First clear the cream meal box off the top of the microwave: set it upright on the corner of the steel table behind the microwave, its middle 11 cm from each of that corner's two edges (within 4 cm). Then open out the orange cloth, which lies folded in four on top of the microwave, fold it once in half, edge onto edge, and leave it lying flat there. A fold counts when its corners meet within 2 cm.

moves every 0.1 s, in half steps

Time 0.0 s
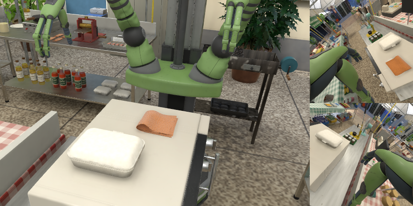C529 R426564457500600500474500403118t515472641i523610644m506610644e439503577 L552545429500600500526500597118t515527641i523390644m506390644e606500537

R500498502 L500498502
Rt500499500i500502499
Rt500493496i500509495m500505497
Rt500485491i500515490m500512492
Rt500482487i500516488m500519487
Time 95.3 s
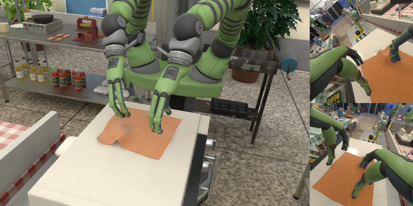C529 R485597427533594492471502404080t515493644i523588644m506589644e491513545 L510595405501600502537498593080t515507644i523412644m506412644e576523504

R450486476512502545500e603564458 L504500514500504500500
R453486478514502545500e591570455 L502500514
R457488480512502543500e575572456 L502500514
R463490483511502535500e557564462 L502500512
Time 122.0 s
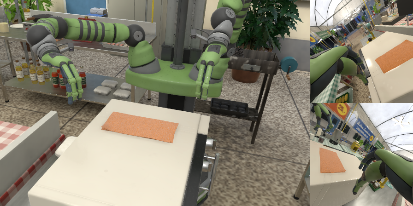C529 R443593426532585458551447432060t515503645i523578643m506578643e391573557 L540586429493597476529525592030t515481647i523436643m506437643e595497541

hold
hold
hold
hold
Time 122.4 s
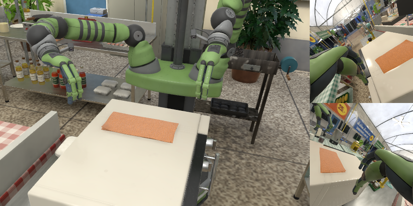C529 R443593426532585458551447432060t515503645i523578643m506578643e391573557 L540586429493597476529525592030t515481647i523436643m506437643e595497541

hold
hold
hold
hold
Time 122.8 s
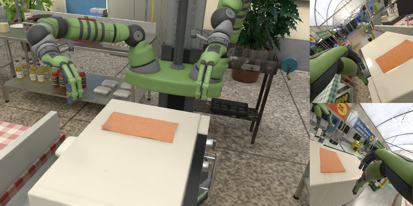C529 R443593426532585458551447432060t515503645i523578643m506578643e391573557 L540586429493597476529525592030t515481647i523436643m506437643e595497541

done
